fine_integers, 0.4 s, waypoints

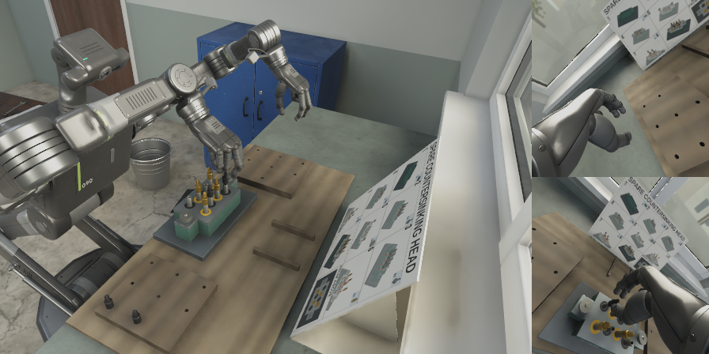R 525 39 139, 5 -3 -100, 100 -4 5, 17, tips 15 30 124, 24 63 125, 6 63 125, -10 41 63, -22 39 57. L 564 346 164, 0 0 -100, -100 4 0, 37, tips 15 -21 124, 24 -72 125, 6 -73 125, -10 -40 66, -21 -39 60. Base. Camera 875 -550 633, -31 74 -60, 91 42 5
52493,3944,13869,22261,21422,247,1743,1529,3043,12403,2387,6270,12514,605,6302,12542,-969,4067,6306,-2173,3917,5713,56381,34587,16400,21796,-22614,-64,3651,1501,-2087,12421,2406,-7218,12514,593,-7257,12524,-1004,-3973,6645,-2128,-3888,5977,0,0,0

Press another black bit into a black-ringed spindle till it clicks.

52268,3914,13754,22262,21419,246,449,1537,3650,12401,2387,5550,12513,605,5454,12486,-969,4065,6595,-2087,3859,5976,56369,34582,16399,21797,-22618,-68,3633,1557,-2096,12419,2427,-7225,12582,529,-7194,12545,-1004,-3944,6588,-2085,-3919,5906,-6,-12,-1
